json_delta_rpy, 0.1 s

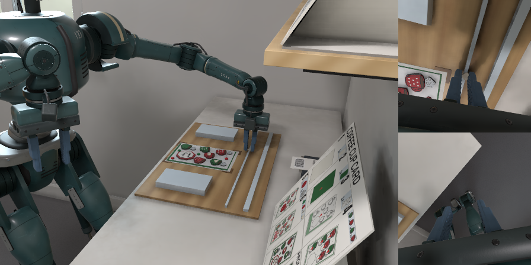R 350 -240 220, -1 0 -100, -34 -94 1, 45. L 489 425 30, 0 -2 -100, 96 26 0, 12. Base. Camera 952 -687 588, -47 79 -39, 85 52 3

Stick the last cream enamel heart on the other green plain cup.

{"left": {"position": {"x": -0.7, "y": -1.2, "z": 3.9}, "grip": 0.07}}
